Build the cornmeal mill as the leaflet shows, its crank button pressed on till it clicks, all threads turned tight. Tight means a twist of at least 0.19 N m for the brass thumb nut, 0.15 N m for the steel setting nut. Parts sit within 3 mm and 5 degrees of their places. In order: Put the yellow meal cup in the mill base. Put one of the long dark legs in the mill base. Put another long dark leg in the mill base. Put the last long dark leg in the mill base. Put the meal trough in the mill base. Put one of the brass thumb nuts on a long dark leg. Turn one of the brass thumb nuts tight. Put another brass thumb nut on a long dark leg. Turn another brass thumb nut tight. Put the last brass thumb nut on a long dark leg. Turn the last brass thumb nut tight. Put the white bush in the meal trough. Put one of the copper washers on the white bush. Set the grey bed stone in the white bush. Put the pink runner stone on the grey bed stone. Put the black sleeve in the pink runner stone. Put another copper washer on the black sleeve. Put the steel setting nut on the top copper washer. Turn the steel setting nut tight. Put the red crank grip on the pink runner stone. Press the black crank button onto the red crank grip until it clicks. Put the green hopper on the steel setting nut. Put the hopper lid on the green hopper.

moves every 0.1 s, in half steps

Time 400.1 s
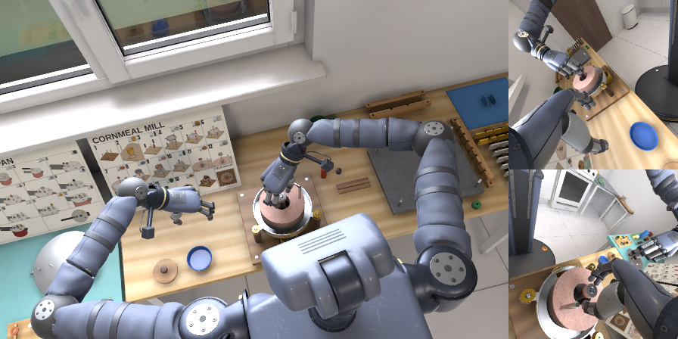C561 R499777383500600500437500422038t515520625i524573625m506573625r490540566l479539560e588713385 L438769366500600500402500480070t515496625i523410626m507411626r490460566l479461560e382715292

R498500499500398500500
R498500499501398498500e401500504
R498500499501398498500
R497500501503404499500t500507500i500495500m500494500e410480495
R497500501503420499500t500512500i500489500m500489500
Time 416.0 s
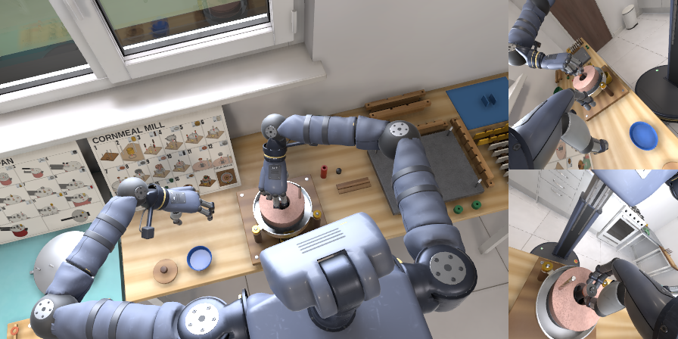C561 R499777383500600499487499401018t514530624i525564625m505563625r490540561l479540555e571713386 L438770366500600500402500480070t515496625i523410626m507411626r490460566l479461560e382714292

R503498499502542501500r500500497l500500498
R503500499500550500500i496478491m501483491l500500498
R503500499500552500500t509539480r500501498l500501498
R503498499500552500500e553492496
R503498497500552500500t513538481i498476490m503484492r500501498l500501498
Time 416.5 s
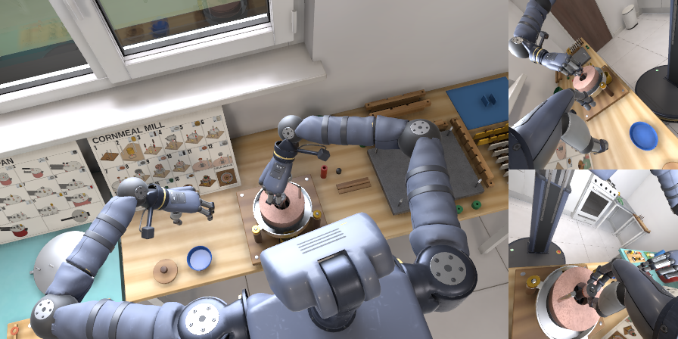C561 R498777383500600500446500416014t507533623i522565625m503558624r490541558l479541552e582713385 L438769366500600500402500480070t515496625i523410626m507411626r490460566l479461560e382714292

R505498498500552500500
R510500495500552500500t516534483i497476490m501488494r500501499l500501499e550482493
R515500493500548500500t517533483m498486493
R514498492500540500500
R512498490499530497500t514530484i496480492m500488493r499502499
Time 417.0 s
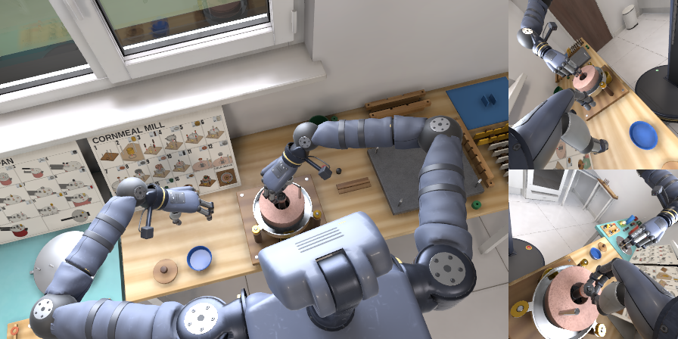C561 R498777385499600500415499448002t505541620i523563625m505551621r490542556l478542551e592709384 L437770366500600500402500480070t515496625i523410626m507411626r490460566l479461560e382714292

R513498488499516497500t514531484i497476491m500489495
hold
Rt513530484i495475491m498487494
Rt514531483i493475490m498485492
Rt511521488i495478491m498485492 Lt500496500i500504500m500506500
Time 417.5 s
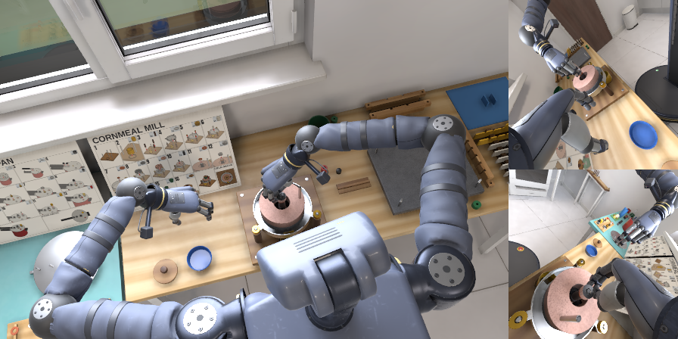C561 R497777384499600500411499455000t506551617i520560625m506554624r490543556l478542551e594708384 L437770366501600500402501480070t515496625i523410626m507411626r490460566l479461560e382714292

R517502494t511507498i501487495m499494496r500499502l500499501 Lt500490500i500510500m500512500
Rt508484506i504502499m502509500r500497505l501499504 Li500510500m500512500
Rt508470507i505512500m501516500r500498506l501498508 Lt500491500i500510500m500512500
Rt508465508i503513500m501515500r500499505l501498506 Lt500491500i500510500m500506500
Rt511463507i502511500l500499504 Lt500491500i500506500m500505500
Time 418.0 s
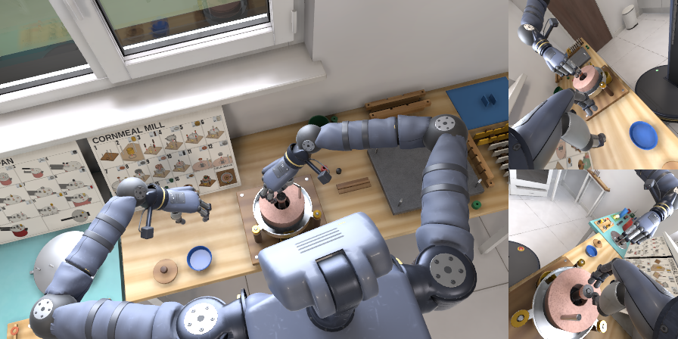C561 R498776384499600500411499455023t505532621i523570625m505570625r490541562l479540558e594707384 L437770366500600500402500481042t515483625i523425626m507427626r490460566l479461560e382714292

Rt515475503i501504500r500500502 Lt500496499i500504499
Rt505496500i500500501r500500502l500500501 Li500503499m500502499
Rt500506500i500499500r500500502 Lt500499500i500501500
Rt497509500i500499500r500500502 L498500499
R500496500t498506500 L506496502
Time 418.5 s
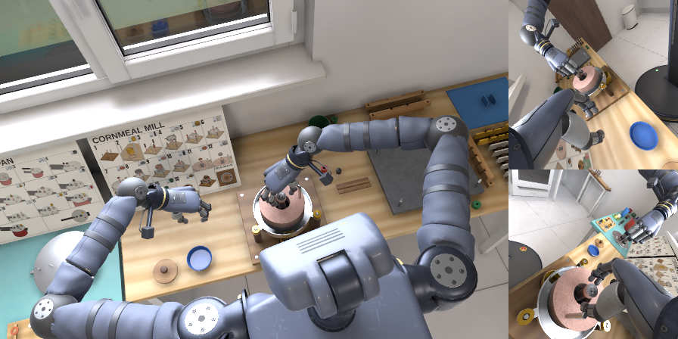C561 R499777383500600500411500454041t516518624i524573625m506574625r490541565l478539559e594708383 L437770366500600500402500481034t515478625i523429625m507430625r490460566l479461560e382714292

R502484501 L524492511500498500500
R502468501 L544488525500496500500
R506448500e512466496 L565484539500494500500
R516434502 L581482547500492500500
R537424505 L588484550500490500500
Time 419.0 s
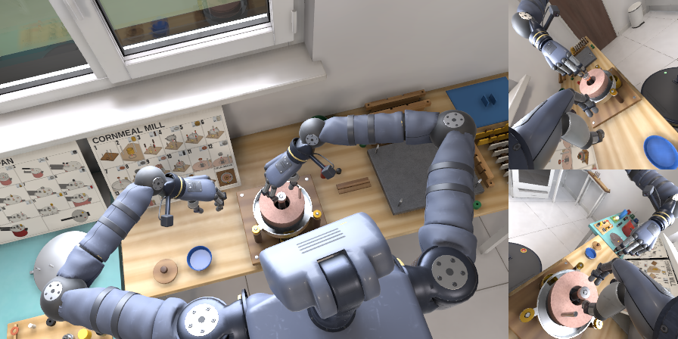C561 R501766383500600500411500454038t515520624i524573625m506574625r490541566l478539559e597702383 L451766373500600500403500476033t515477625i523429625m507430625r490460566l479461560e385716304

R557422508t500504500i500495500m501496500 L588488550502490501500
R573430510e566470471 L588494550502492501500
R581442511t500504500i500495500m500496500e570476466 L588498550500492500500e541504581
R587450513t500504500i500495500m500495500e571486462 L588504550500490500500e544502578
R591456514t500504500i500495500e571492458 L588508551502490501500e550506574
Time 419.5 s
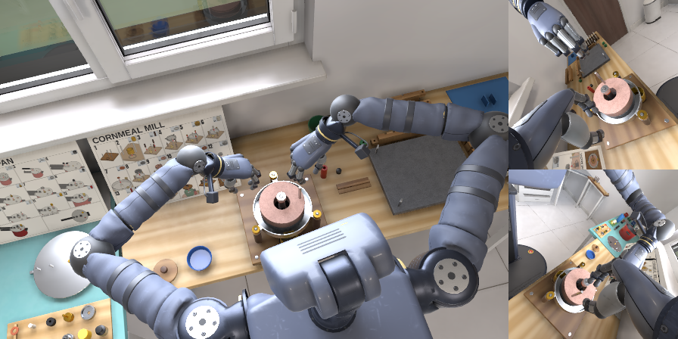C561 R520748386499600500411500454028t515525624i524567625m506569625r490541566l478539559e615695374 L475765387500600499405500468033t515477625i523429625m507430625r490460566l479461560e396718327

R595462514t500504500i500495500m500496500e568496455 L588512550503492499500e557510572
R598468512t500504500i500495500m500495500e565500451 L586516549503492499500e561510567
R598472512t500504500i500495500e561504450 L585522548500490500500e565512562
R599478515t500504500i500494500m500495500e555506450 L583526547500490500500e568514557
R599484515t500504500i500494500m500495500e550508450 L583532546503492499500e571516552
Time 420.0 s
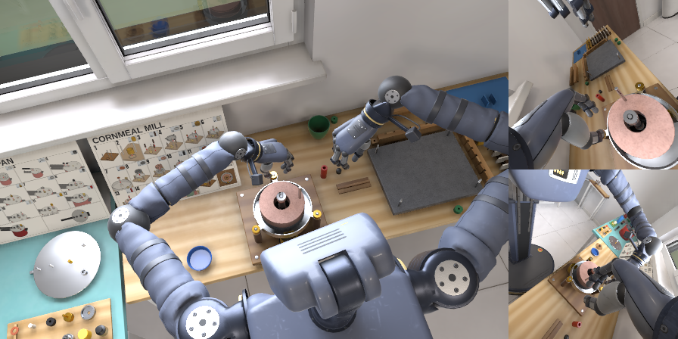C561 R547740389499600500411499454014t515531624i524559626m506561625r490541566l478539559e633695361 L499770401500600499409500460033t515477625i523429625m507430625r490460566l479461560e413721345

R593490513t500504500i500494500m500495500e543510454 L581538547503492499500
R572500512t500505500i500494500m500495500e530510466 L577544545502492501500
R549506507t499505500m500495500e516506480 L574552542500490500500
R522506504t499505500i500497499m500495500 L572558541501490498500
Rt500505500m500496500 L567564539503492499500
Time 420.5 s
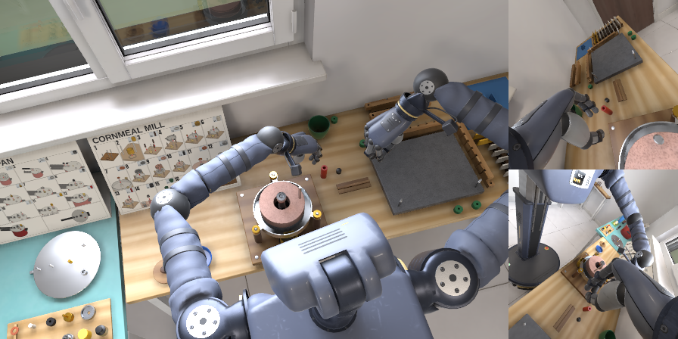C561 R564739392499600500411499454000t515538624i524551626m507553625r490541566l478539559e640697352 L521783413500600499412500452033t515477625i523429625m507430625r490460566l479461560e435727356

Rt500505500m500497500 L563568538502492501500
Rt501506498i499497499m500497499 L556568533502492501500
Rt502520492i497490497m499490495r500500498l501500498 L542558524502492501500
Rt502520491i497490496r500500497 L526542516
Rt501510496i498495498m499495497r500500497l501501497 L510520508
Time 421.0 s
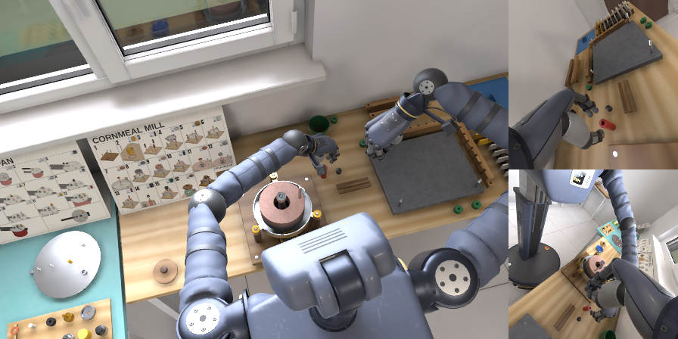C561 R564739392500600500411500454000t515543624i524549625m507549625r490541564l479539558e640697352 L534798421500600500415499447033t515477625i523429625m507430625r490460566l479461560e454735358

Rt500502500i499499500m499499500r500500497
Rt501501499i500499500r500500497l500500498
Rt501502499r500500497l500500498 L498502499
Rt501502499m500499499r500501498
Rt501503499m500499499r500501500
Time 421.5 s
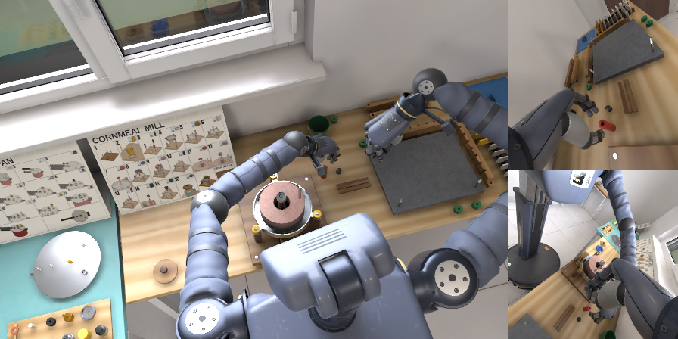C561 R564739392500600500411500454000t515541624i524550626m506550625r490541560l479540554e640697352 L535799421500600500415500447033t515477625i523429625m507430625r490460566l479461560e455736358

L500510500
L498522499
Rt500504499i499498499m500498499 L498536499
Rt501504499 L500546500
L500538500
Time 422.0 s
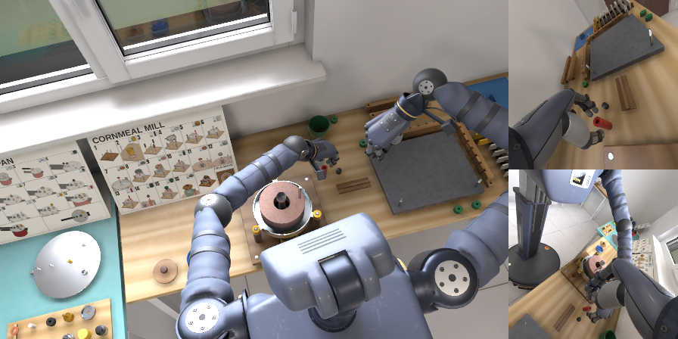C561 R564739392500600500411500454000t515541624i524550625m506550625r490541560l479540554e640697352 L534806421500600500415500447033t515477625i523429625m507430625r490460566l479461560e457740356

L500524500e507506498
L500510500
hold
hold
Lt500492500i500508500m500507501
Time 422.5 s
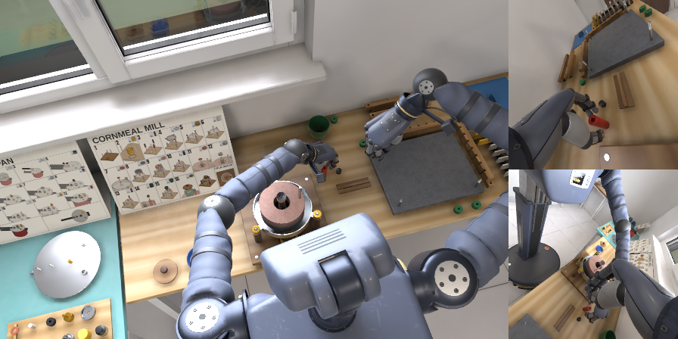C561 R564739392500600500411500454000t515542624i524550625m506550625r490541560l479540554e640698352 L534810421500600500415500447033t515477625i523429626m507430625r490460566l479461560e458741356

L500500500t500497499i500502500m499500500
Lt500490498i500505499m500504499r500500498l500500499
Lt499495500i500506500m500506500r499500500
Lt499498500i500505500m500504500
Lt500499501i500504500m500504500r500500501
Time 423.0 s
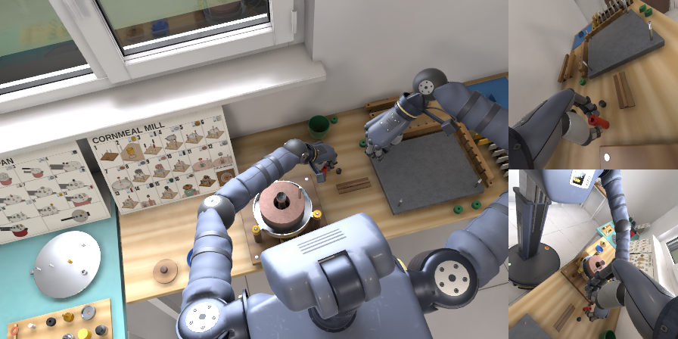C561 R564739392500600500411500454000t515542624i524550625m506550625r490541560l479540554e640698352 L534810421500600500415500447017t515469624i524438626m506437625r490460566l478461559e458741356

Lt501496499i500502499m500502499
Lt502487496i499505498m500506498r500500497l501500498
Lt502484495i499506498m499506497r500500497
Lt501485495i499508498m499508497r500500497l501499497
Lr500500497
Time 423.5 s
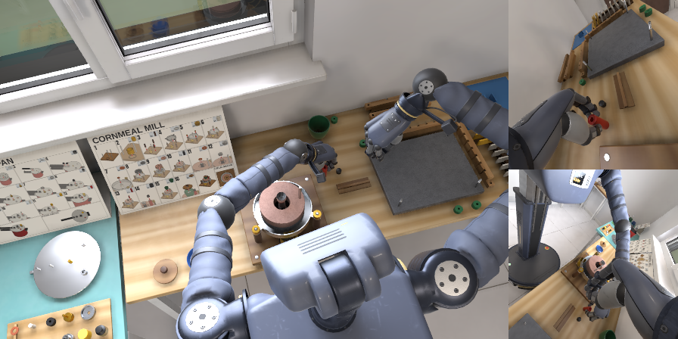C561 R564739392500600500411500454000t515542624i524550625m506550625r490541560l479540554e640698352 L534810421500600500415500447013t515466624i524439625m506438625r490460563l479460556e458741356

Lt501485495m500508497l501500498
Lt501484495r500500497l500500498
Li498508497m500509496l500500498
Lt502483494r500499497l500500498
L500494500r500499497l500499498
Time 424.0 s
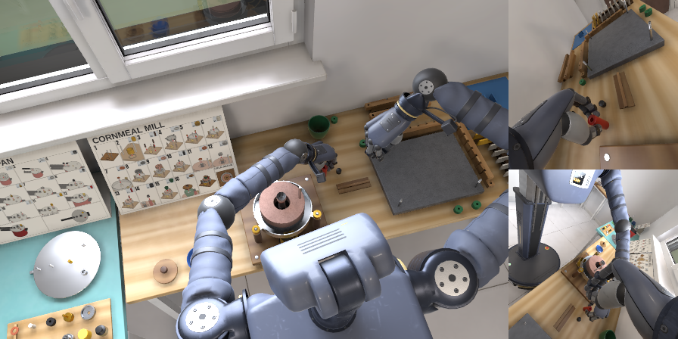C561 R564739392500600500411500454000t515542624i524550625m506550625r490541560l479540554e640698352 L535810421500600500415500447013t515466624i523440625m506439625r490460559l479460553e458741356

L500480500t502482493l500499498
L498460499501498498500r500499498
L496440494501496498500i499509497l500499499
L493422489500494500500
L488406481500494500500m500510496r499498499e452450510
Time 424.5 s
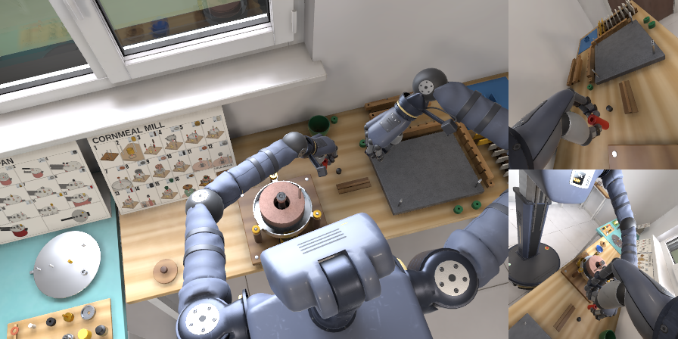C561 R564739392500600500411500454000t515542624i524550625m506550625r490541560l479540554e640698352 L534794419500600501417501444012t515466623i524439625m506438625r490458556l478458551e452735358

L482400472501492498500t502480493i498510497m500511496e442444506
L475400463501492498500
L470406453499494497500
L466410447499494497500
L463418439500492500500
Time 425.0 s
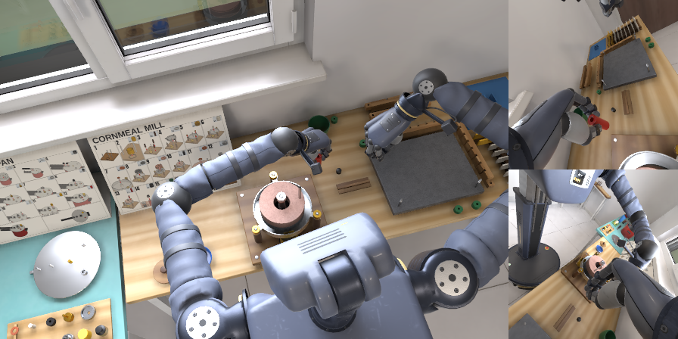C561 R564739392500600500411500454000t515542624i524550625m506550625r490541560l479540554e640697352 L526768408502600502421503438012t515466624i523440625m507438625r490457556l478458551e435722357

L458422434500492500500t501482493i499509497m499510495
L456430428498494499500e435462474
L454438423498494499500e436462470
L454458428500494500500e443474469
L463486444500496500500t502480493
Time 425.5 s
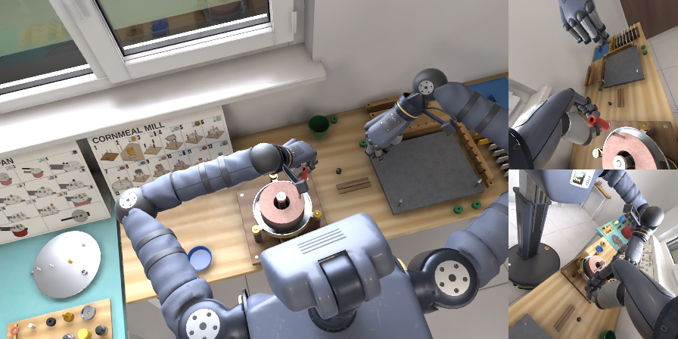C561 R564739392500600500411500454000t515542624i524550625m506550625r490541560l479540554e640697352 L514753388503600504426505433012t515466624i524440625m506439625r490457556l478458551e418712350

L477502464498498499500
hold
L499502497
R502500501
hold
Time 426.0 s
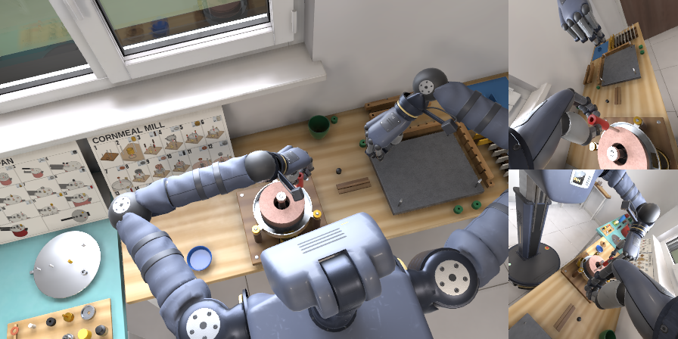C561 R564739392500600500411500454000t515542624i524550625m506550625r490541560l479540554e640697352 L512753385503600503426504433012t515466624i524440625m506438625r490457556l478458551e414713347

L500502500
L503506499499500502500t502481493
L503510499
L503514499501500503500
L501522498
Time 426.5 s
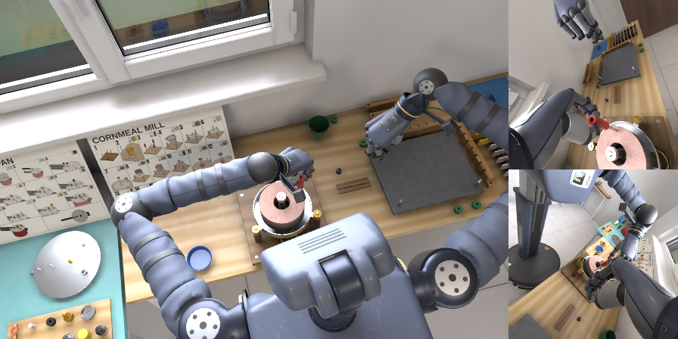C561 R564739392500600500411500454000t515542624i524550625m506550625r490541560l479540554e640697352 L513756385502600503426503433012t515466624i524440625m506438625r490457556l478458551e415714348

L501530498
L499542497
L500554500
L500558500
L500554500
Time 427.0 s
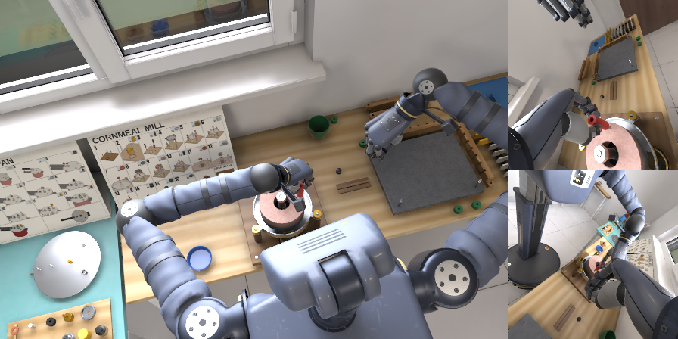C561 R564739392500600500411500454000t515542624i524550625m506550625r490541560l479540554e640697352 L513769385502600503426503433012t515466624i524440625m506438625r490457556l478458551e415721347

L500542500e501518496
L498526499
L500510500
hold
hold
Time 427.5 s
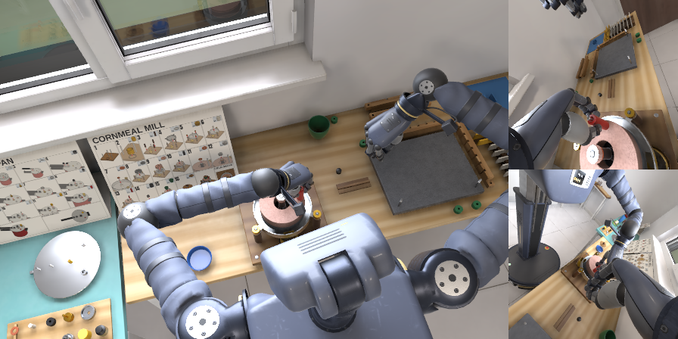C561 R564739392500600500411500454000t515542624i524550625m506550625r490541560l479540554e640697352 L512774385502600503426503433012t515466624i524440625m506438625r490457556l478458551e416724346

R493514514500506500500i499498499l500500501 Lt502485495i499507498m500508497
R485532531500514500500t501499500i500502500m500503500r500500501 Lt501494498i499503499m500503499
R477556545500520500500t500490500i501511501m500511500r500500502l501499502 L500502500t500501500i500499500m500499500
R474574554500526500500t500484501i500512500m500515501r500501503l501498503 L500500500t500502500i500498500m500498500
R471584555500530500500t500485501i500515500m500515501r500500503 L500488500t500503500i500497500m500497500
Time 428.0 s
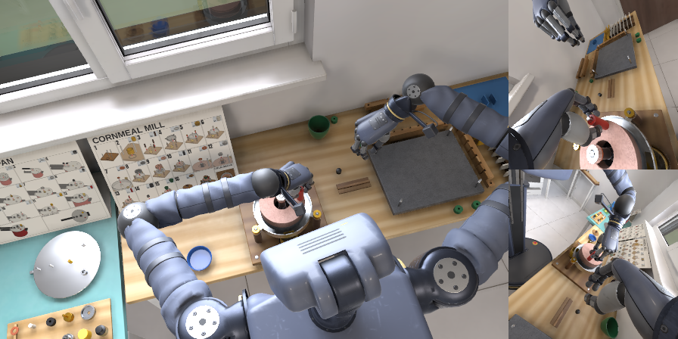C561 R559753402500600499405500470016t515530625i524560626m506562625r490542563l479539557e637700357 L512774385501600503426503433017t515469624i524438625m507436625r490457556l478458551e416724346

R472586554502530501500t500492500m500509500l500500502e478520526 L498470499t500504500i500496500m500496500
R475588550502530501500i500506500r500500502e475520527 L496448499t500506500i500493500m500494500r500501502l500500502
R476588549502530501500r500499501l500500501e476524525 L487436495t500506500m500496500r500502506l501502505
R477592545502530501500r500499501l500500501e474528525 L456444482r500501504l500501503
R479594541503530499500r500499501 L420462468t500503500i500498500m500498500r501503504l501502505
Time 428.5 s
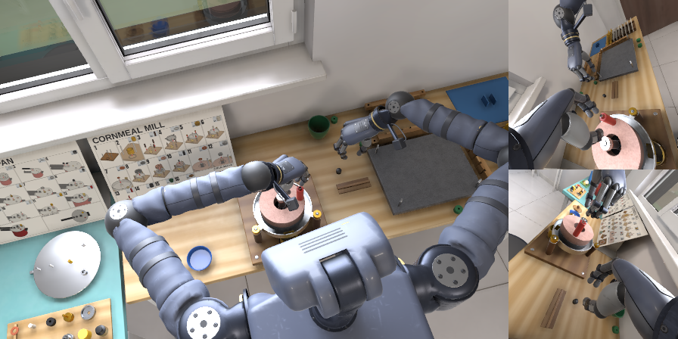C561 R552778416500600499400500498028t516525624i524569625m506569625r490540565l479539559e629707365 L506760382501600504426503433030t515476624i524431625m507431625r490459561l478460555e411717344

R478594537503530499500 L401484462r501502504
R479596533502530501500 L398502458497500501500i500499500
R486600527502530501500e473542516 L400516459r500500502l500500502
R492600523502528501500e470536517 L402524460r499499501
R495582513502524501500 L402530460r499499501
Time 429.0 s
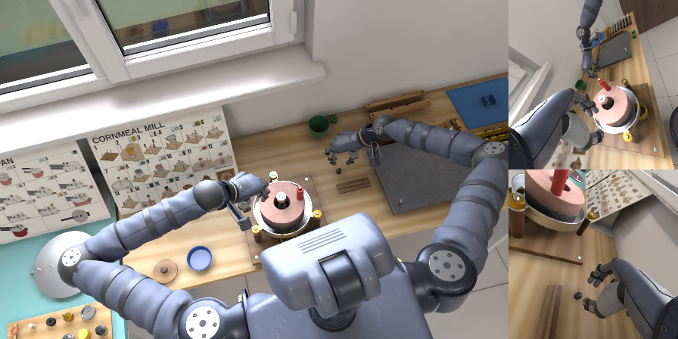C561 R548804424500600499403500524028t516525624i524569625m506569625r490540566l479539559e621718370 L478763371501600503426503433033t515477624i524429625m507429625r490460565l478461559e390715319

R496558505502518501500 L403534462r500499501
R497528501 L403538462
R500510500 L406542461497500501500r500500501
L408544462
R502500501 L409546464
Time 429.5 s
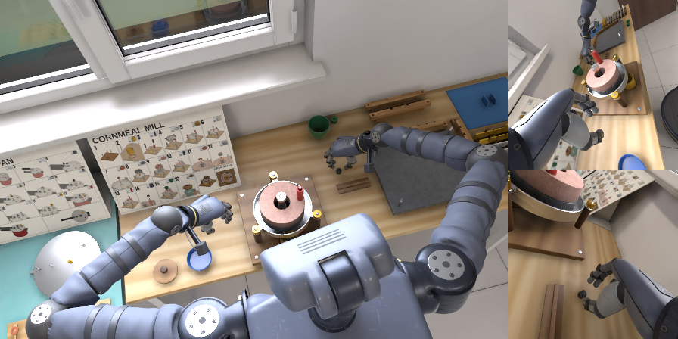C561 R548810424500600500405500530028t516525624i524569625m506569625r490540566l479539559e619721371 L452774361501600502426502433033t515477624i524429625m507429625r490460566l478461559e381713289

L409548464
L409550464
L409554464
L411556465499500502500
L412558466
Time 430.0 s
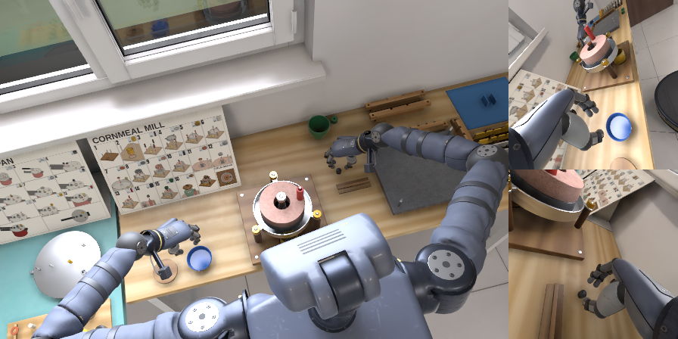C561 R548810424500600500405500530028t516525624i524569625m506569625r490540566l479539559e619721371 L427789351501600501426501432033t515477624i524429625m507429625r490460566l478461559e382708270

L414558466497500501500
L416562467
L422564469
L437554475
L455538483
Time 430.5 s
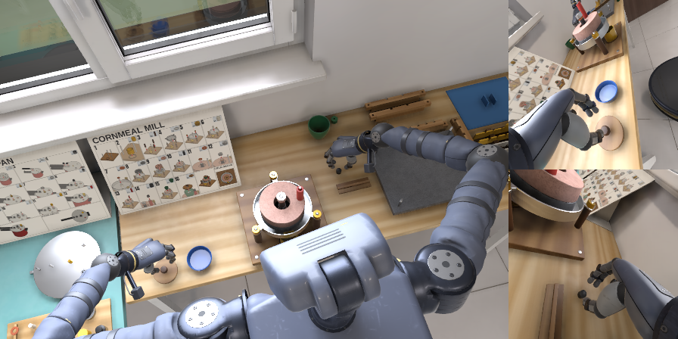C561 R548810424500600500405500530028t516525624i524569625m506569625r490540566l479539559e619721371 L407804343501600500426501432033t515477624i524429625m507429625r490460566l478461559e382708267

L477520492
hold
L501500498
hold
R500502500
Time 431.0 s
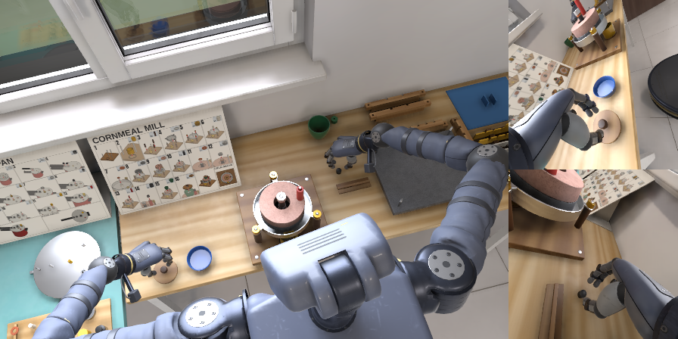C561 R548810424500600500405500530028t516525624i524569625m506569625r490540566l479539559e619721371 L405806343500600500426500432033t515477624i524429625m507429625r490460566l478461559e382708268

R500510500
R501520498500502500500
R501532498
R500540500
R500532500
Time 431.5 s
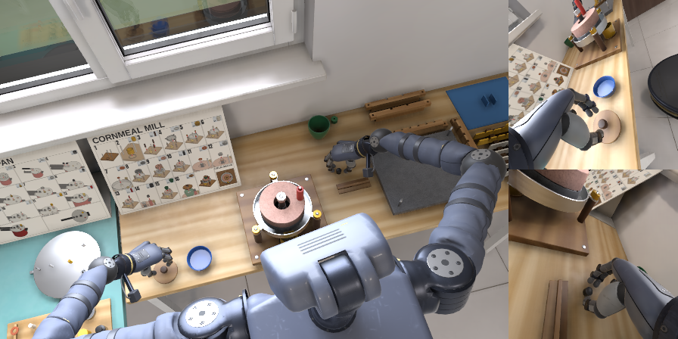C561 R548817424500600500405500531028t516525624i524569625m506569625r490540566l479539559e618726371 L405806343500600500426500432033t515477624i524429625m507429625r490460566l478461559e382708268

R500518500
R500508500
hold
hold
Rt500504500i500495500m500496500
R500500500m500490500
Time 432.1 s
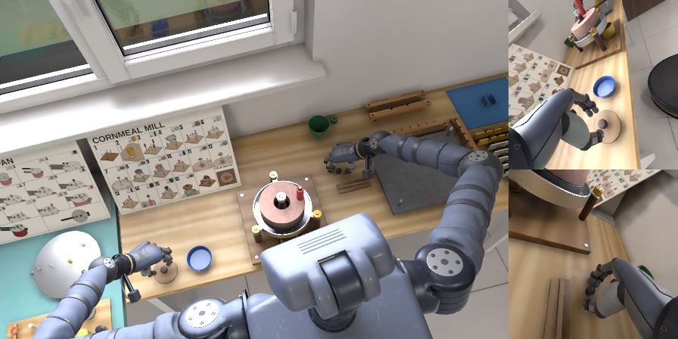C561 R548819424500600500405500531027t515526624i524567626m506568625r490540566l479539559e617728371 L405806343500600500426500432033t515477624i524429625m507429625r490460566l478461559e382708268

Rt500505500i500494500m500495500
Rt500504500i500494500m500495500
Rt499504500
Rt499504500
Rt500505499i499496499m500497499
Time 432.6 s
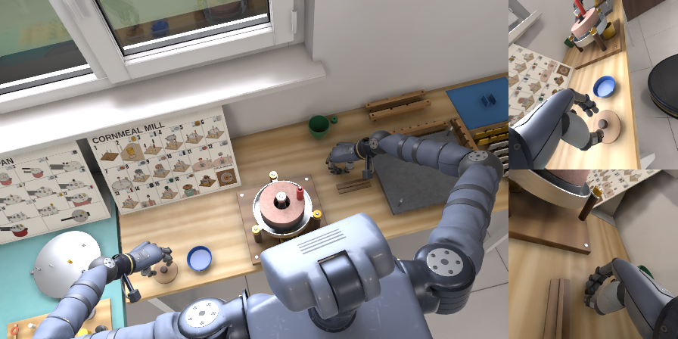C561 R548819424500600500405500531013t515531625i524560626m506560625r490540566l479539559e617727371 L405806343500600500426500432033t515477624i524429625m507429625r490460566l478461559e382708268

Rt502517494i498491497m499492496r500500498l500501498
Rt503527489i497486495m499487494r500500497l501500497
Rt502522491i498488495m499490495r500500497l501501497
Rt502520493m500490496r500500497l501501497
Rt501518494r500500497
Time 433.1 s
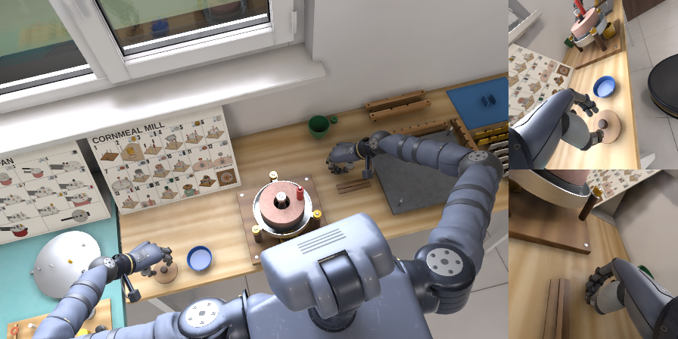C561 R548819424500600500405500531008t515535623i524557625m505558624r490540562l479540556e617728371 L405806343500600500426500432033t515477624i524429625m507429625r490460566l478461559e382708268

Rt501517494i498490496m500491496r500500497l500500498
R500498500t501513496i498493498m500494498r500500497l500500498
R500486500t501511496i498494498m500495498l500500498
R501472498t501510497i499495498m500496498r500501497l500501498
R496454494t500508497i499495498m500496498l500501498e511460504
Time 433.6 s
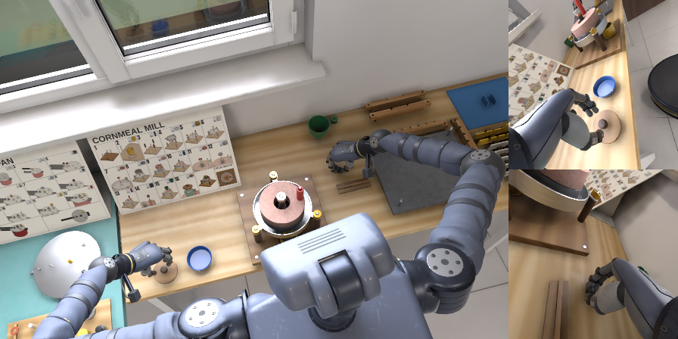C561 R548816424500600500405500531009t515534624i524558625m506558625r490540558l479540553e618726370 L405806343500600500426500432033t515477624i524429625m507429625r490460566l478461559e382708268

R489436490t500507498
R482420480t501510497i499494498m500495498r499501499l500501499
R476412472t501514495i498492497m500493497
R469410467t501516495r499502499
R464412463e506436502
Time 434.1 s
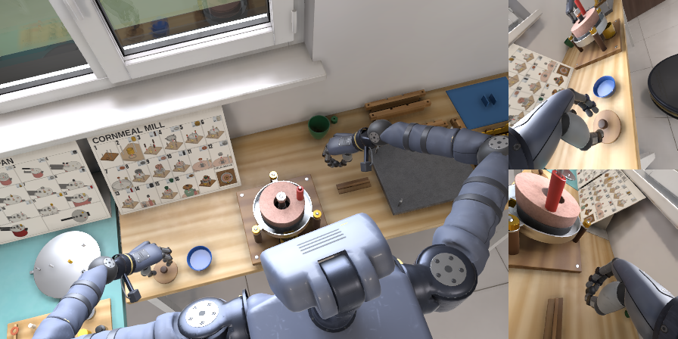C561 R542795418499600501405499531009t515534624i524557625m507558625r490542556l478542551e622710370 L405806343500600500426500432033t515477624i524429625m507429625r490460566l478461559e382708268

R460418458m499492497e500436500
R457422454e496442500
R455426449
R452430446t501514496m500493497
R447438442t501513496i499493498m500494497
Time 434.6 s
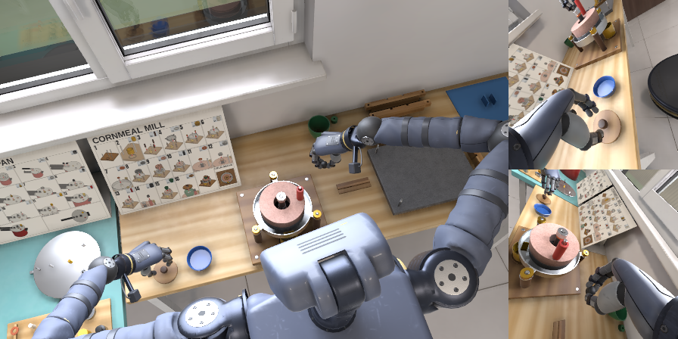C561 R530773405500600501405499531009t515534624i523557625m506558625r490543556l478542551e621694370 L405806343500600500426500432033t515477624i524429625m507429625r490460566l478461559e382708268

R444444439t501512496
R441452436t501511497i499494499m500495498e464456512
R439464435t501509497i499495498m500496498
R448482445t500508497i499496498
R462496458t500506499i499497499m500497499
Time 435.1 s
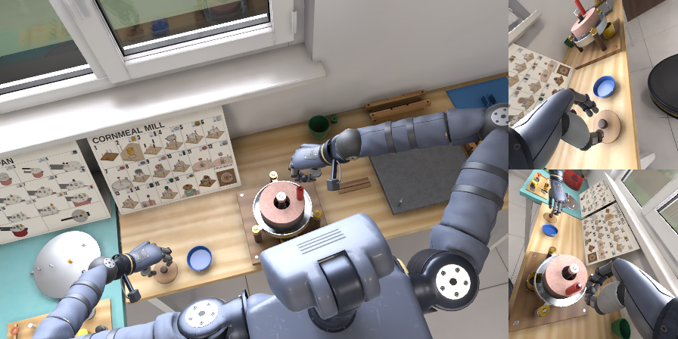C561 R515762389500600500405500531009t515533624i524557625m506558625r490543556l478542551e612685374 L405806343500600500426500432033t515477624i524429625m507429625r490460566l478461559e382708268

R480500478t500507498i499496499
Rt501512497i499494498m500495498
Rt501511496
Rt501509497i499495498
Rt500507498i499496499m500496498
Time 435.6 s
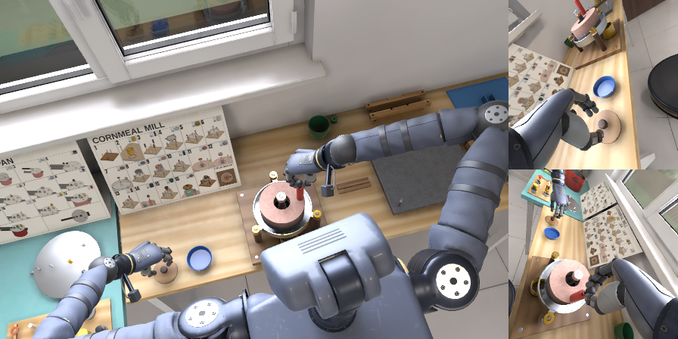C561 R512762386500600500405500531009t515534624i524557625m506558625r490543556l478542551e610685375 L405806343500600500426500432033t515477624i524429625m507429625r490460566l478461559e382708268

R501504498t500508498
R503508499t501510497i499494498m500495498
R503514497
R503516497i499495498
R501516498t501509497
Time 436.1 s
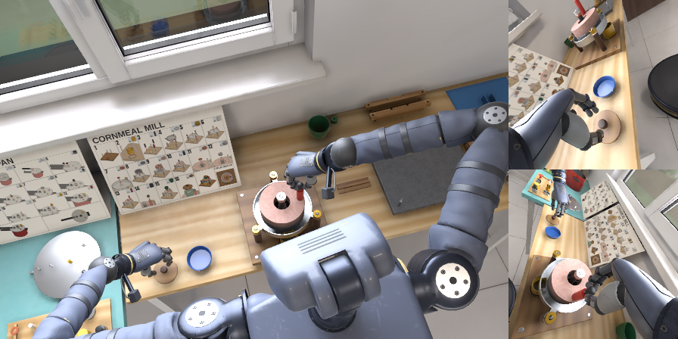C561 R513765385500600500405500531009t515533624i524557625m507558625r490543556l478542551e610687375 L405806343500600500426500432033t515477624i524429625m507429625r490460566l478461559e382708268

R500516500i499496499
R500512500
R500508500t501511497i498495498
Ri498494498
hold
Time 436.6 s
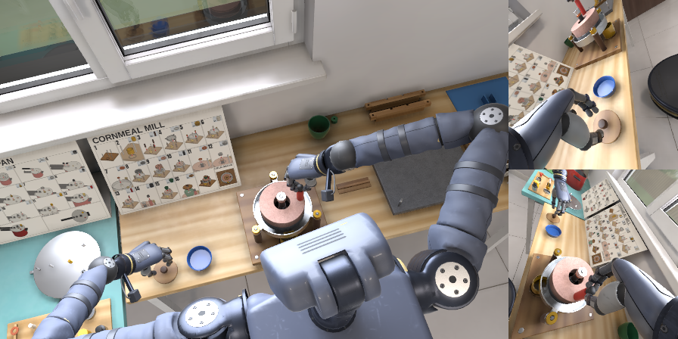C561 R513768385500600500405500531009t515534624i524557625m507558625r490543556l478542551e610688376 L405806343500600500426500432033t515477624i524429625m507429625r490460566l478461559e382708268

Rm499494497
hold
hold
R500504500t501513496i499493498
R502506501t502523491i498488495m500490495r500500501l500499501
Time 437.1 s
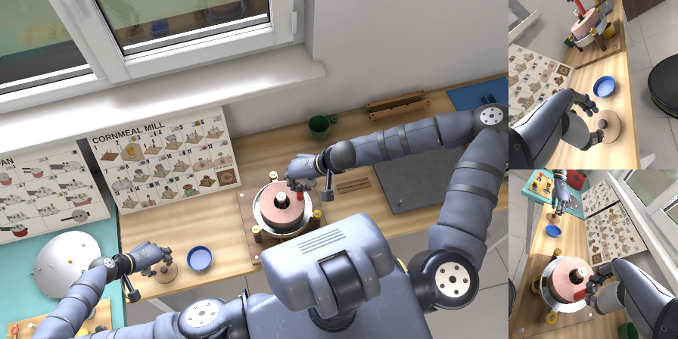C561 R513768385500600500405499531009t515534624i524557625m506557624r490543556l478542551e610689376 L405806343500600500426500432033t515477624i524429625m507429625r490460566l478461559e382708268

R502508501t504530486i497485493m500486493l500500501
R499512502t504530486
R499514502t504530486i496485494m499485493r500500499l501500499
R499516502m498486493
hold
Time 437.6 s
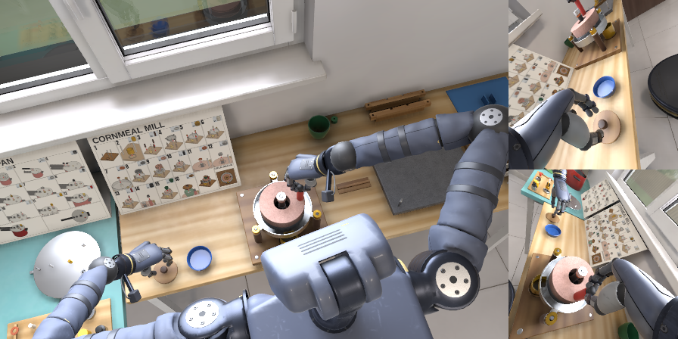C561 R513769386499600501405499531008t515534624i523556625m508556624r490543556l478542551e610690376 L405806342500600500426500432033t515477624i524429625m507429625r490460566l478461559e382708268

R501512503499500497500
R501506503
R501500503e498492499
R501496503e496488499
R502494501
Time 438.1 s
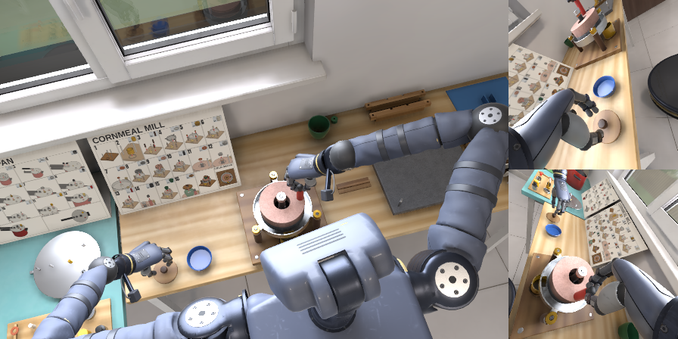C561 R513768386500600500405500531008t515534624i523557625m507557624r490543556l478541551e609688376 L405806343500600500426500432033t515477624i524429625m507429625r490460566l478461559e382708268

hold
Rt503529487i498485493m498486493
hold
Rt503528488m498487494
R500496500t502521492i498489496m499490495
Rt501507498i499496499m500496499
